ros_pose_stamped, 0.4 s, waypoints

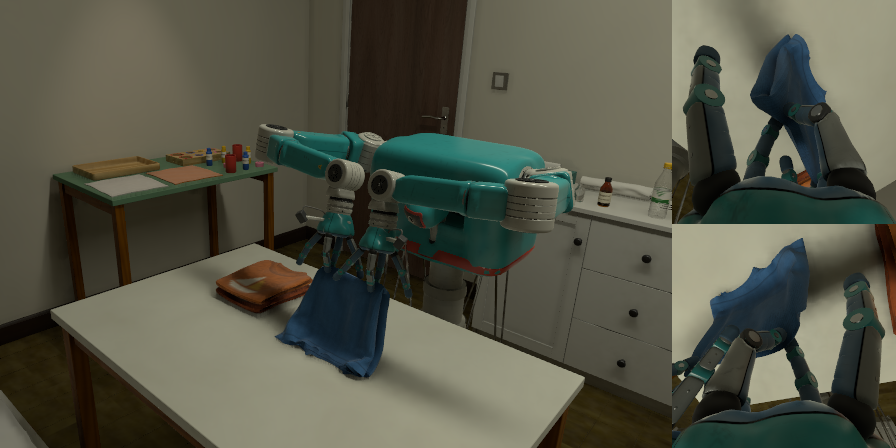R 456 -45 156, 30 9 -95, -90 -30 -32, 0, tips 0 -6 122, 76 0 122, 0 6 126, -76 0 122. L 460 85 156, 29 10 -95, 90 30 31, 2, tips 0 8 123, 79 0 121, 0 -7 124, -85 0 118. Base. Camera 1285 717 655, -70 -63 -33, -68 74 3
right_pose: {position: {x: 0.4561, y: -0.0450, z: 0.1555}, orientation: {x: -0.801, y: 0.576, z: -0.097, w: 0.128}}
right_gripper: {position: 0.0000}
right_thumb: {thumb_x: 0.0000, thumb_y: -0.0058, thumb_z: 0.1225}
right_index: {index_x: 0.0756, index_y: 0.0000, index_z: 0.1221}
right_middle: {middle_x: 0.0000, middle_y: 0.0059, middle_z: 0.1264}
right_ring: {ring_x: -0.0756, ring_y: 0.0000, ring_z: 0.1221}
left_pose: {position: {x: 0.4596, y: 0.0850, z: 0.1559}, orientation: {x: 0.577, y: 0.801, z: 0.129, w: 0.091}}
left_gripper: {position: 0.0015}
left_thumb: {thumb_x: 0.0000, thumb_y: 0.0083, thumb_z: 0.1226}
left_index: {index_x: 0.0788, index_y: 0.0000, index_z: 0.1208}
left_middle: {middle_x: 0.0000, middle_y: -0.0066, middle_z: 0.1238}
left_ring: {ring_x: -0.0846, ring_y: 0.0000, ring_z: 0.1178}
base: {forward: 0.0000, left: 0.0000, turn_left: 0.000}

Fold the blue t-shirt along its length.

right_pose: {position: {x: 0.4264, y: -0.0454, z: 0.1300}, orientation: {x: -0.802, y: 0.572, z: -0.100, w: 0.137}}
right_thumb: {thumb_x: 0.0000, thumb_y: 0.0096, thumb_z: 0.1131}
right_index: {index_x: 0.0753, index_y: 0.0000, index_z: 0.1222}
right_middle: {middle_x: 0.0000, middle_y: -0.0227, middle_z: 0.1067}
right_ring: {ring_x: -0.0756, ring_y: 0.0000, ring_z: 0.1222}
left_pose: {position: {x: 0.4291, y: 0.0835, z: 0.1299}, orientation: {x: 0.577, y: 0.799, z: 0.137, w: 0.099}}
left_gripper: {position: 0.0000}
left_thumb: {thumb_x: 0.0000, thumb_y: -0.0066, thumb_z: 0.1132}
left_index: {index_x: 0.0786, index_y: 0.0000, index_z: 0.1209}
left_middle: {middle_x: 0.0000, middle_y: 0.0182, middle_z: 0.1062}
left_ring: {ring_x: -0.0842, ring_y: 0.0000, ring_z: 0.1184}
